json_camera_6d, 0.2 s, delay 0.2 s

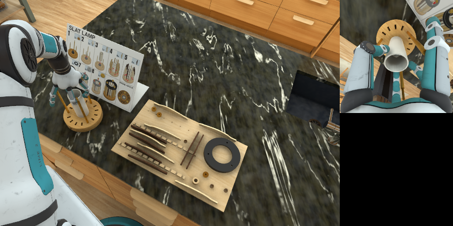R -405 -79 960, -7 55 83, 81 52 -28, 62, tips 0 -38 147, 94 -31 143, 23 31 147, -23 32 147, -90 -29 145. Base. Camera 954, 7 -55 -83
{"arm": {"position": [-0.405, -0.079, 0.960], "rotation": [0.588, -0.651, 0.480, 0.806, 0.520, -0.282], "gripper": 0.062, "thumb": [0.000, -0.038, 0.147], "index": [0.094, -0.031, 0.143], "middle": [0.023, 0.031, 0.147], "ring": [-0.023, 0.032, 0.147], "little": [-0.090, -0.029, 0.145]}, "base": [0.000, 0.000, 0.000]}

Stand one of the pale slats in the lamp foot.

{"arm": {"position": [-0.402, -0.095, 0.937], "rotation": [0.581, -0.655, 0.483, 0.811, 0.514, -0.279], "gripper": 0.051, "thumb": [0.000, -0.032, 0.147], "index": [0.113, -0.037, 0.129], "middle": [0.018, 0.026, 0.147], "ring": [-0.019, 0.027, 0.147], "little": [-0.113, -0.037, 0.129]}, "base": [0.000, 0.000, 0.000]}
